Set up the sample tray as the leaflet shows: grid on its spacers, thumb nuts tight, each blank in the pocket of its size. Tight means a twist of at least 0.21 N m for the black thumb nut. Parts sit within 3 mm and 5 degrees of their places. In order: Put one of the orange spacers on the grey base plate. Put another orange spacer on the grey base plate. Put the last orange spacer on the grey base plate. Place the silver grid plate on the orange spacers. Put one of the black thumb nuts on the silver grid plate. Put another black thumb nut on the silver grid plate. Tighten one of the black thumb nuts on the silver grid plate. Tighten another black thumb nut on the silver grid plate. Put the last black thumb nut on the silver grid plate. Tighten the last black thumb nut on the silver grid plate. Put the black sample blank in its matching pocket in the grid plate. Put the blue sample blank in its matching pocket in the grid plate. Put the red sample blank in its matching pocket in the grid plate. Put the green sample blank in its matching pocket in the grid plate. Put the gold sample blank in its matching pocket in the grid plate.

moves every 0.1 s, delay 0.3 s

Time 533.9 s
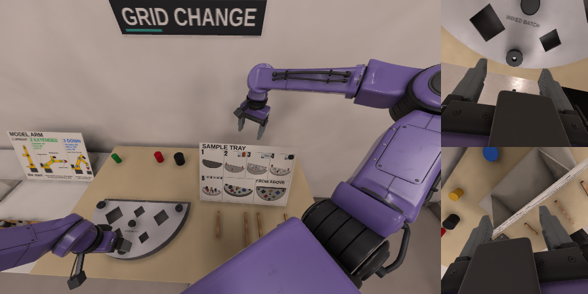C548 R530608360500600500581499442074e594537308 L408661270500600500600500502082e390534231

hold
B504500495
B516500481
R500500501 B532499461
R499502504 L499501505 B545497442
R500504507 B551496433
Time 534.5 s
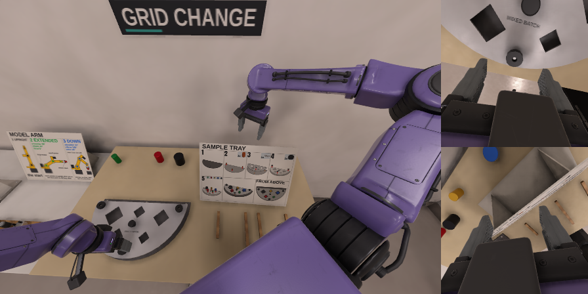C548 R530608360500600500581500442074e593538308 L407661270500600500600500502082e390534230

B549497438
B539498451
B523499470
R501496493 L501498493
R499496493
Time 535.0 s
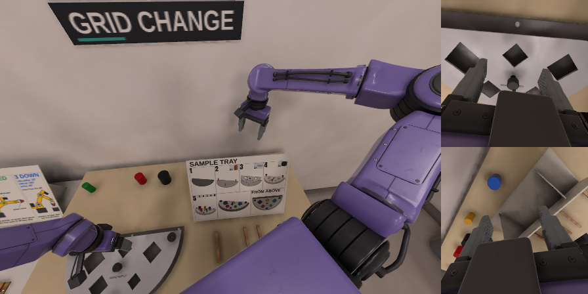C549 R531609359501600499581499442074e595537305 L408661269500600499600500502082e391534228

hold
hold
L499501502
hold
hold
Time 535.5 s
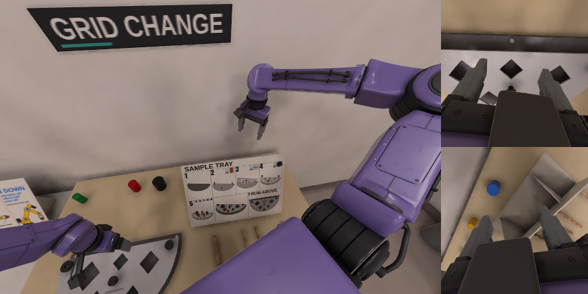C548 R530608360500600500581500442074e593538309 L407661271500600500600500502082e390534232

hold
hold
hold
hold
hold
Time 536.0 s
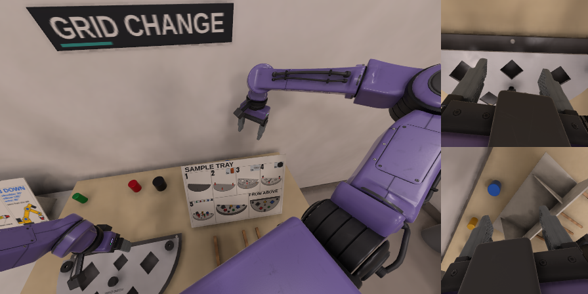C548 R530608360500600500581500442074e593537308 L407661270500600500600500502082e390534231

L501500501500499500500
L502500508500492500500
L504501519500484500500
L506502535500478500500
L509503548500475500500
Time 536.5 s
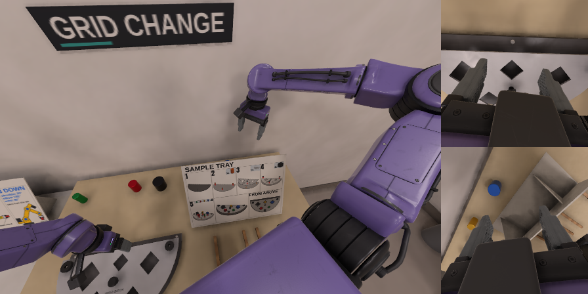C548 R530608360500600500581499442074e594537307 L408661270500600500600500502082e390534230

L512503559500475500500
L514503565501475500500e513519540
L515503568501475500500e516521541
L514503569501475500500e519522541
L514503569501474499500e520525539
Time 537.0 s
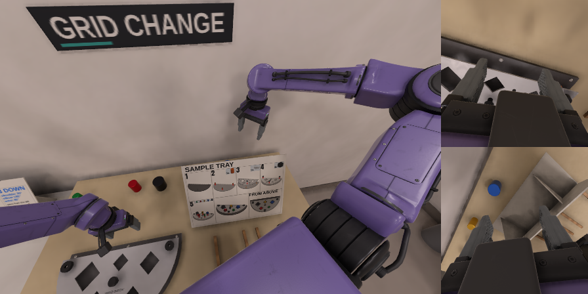C548 R530608360500600500581499442074e594537307 L411662286500600499595501533082e392538239

L514503570501474499500
L514503570501474499500
L514503569501475500500
L512503565501475500500
L512504559501475500500
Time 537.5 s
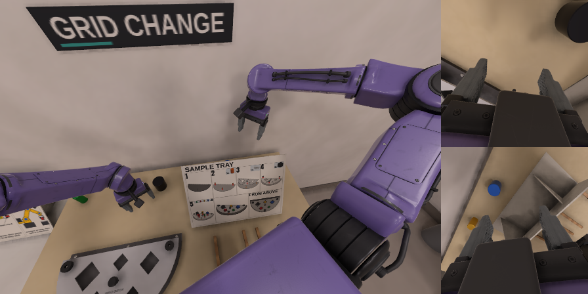C548 R530608360500600500581500442074e594537307 L417663317500600499574500567082e401550259

L509505547501475500500
L507507534501476501500
L503506520501483501500
hold
L499501503501497500500
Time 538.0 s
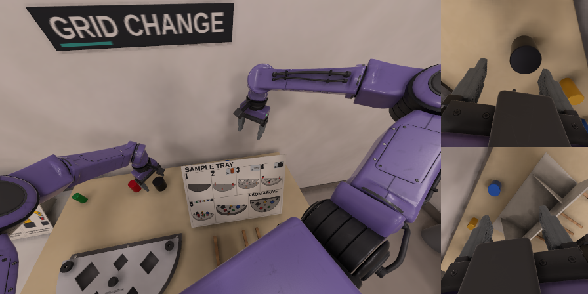C548 R530608360500600500581499442074e594537307 L421665338501600499550501587082e410561268

hold
hold
hold
L500508500
L500516499e504509503
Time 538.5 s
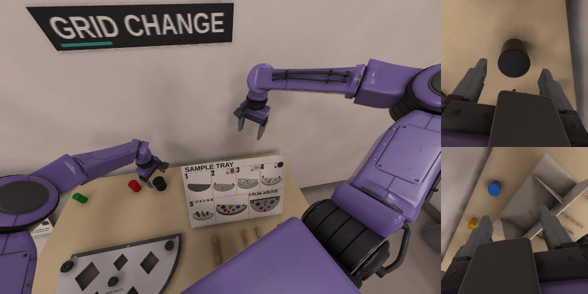C548 R530608360500600500581499442074e594537308 L422666341500600500539500592082e413566271

L500522499
L500523499
L500519500
L500514500
L500509500
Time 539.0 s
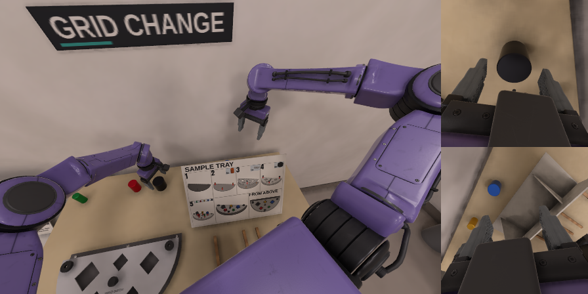C548 R530608360500600500581499442074e594537307 L422672341500600500539500592082e414569272

L499505500
hold
hold
hold
L500500500500500500460
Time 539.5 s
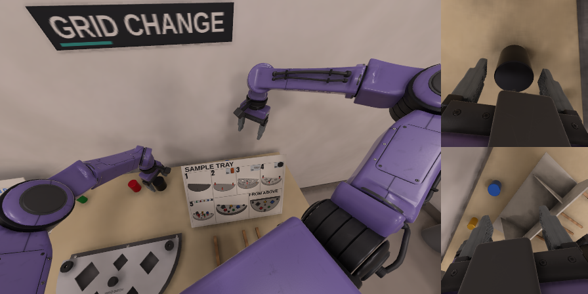C548 R530608360500600500581499442074e594537307 L422676341500600500540500592082e415572273

L500500499500500500460
L500500500500500500460
L500500499500500500460
L500500500500500500490
L501500500500500500490
L501497500500500500490
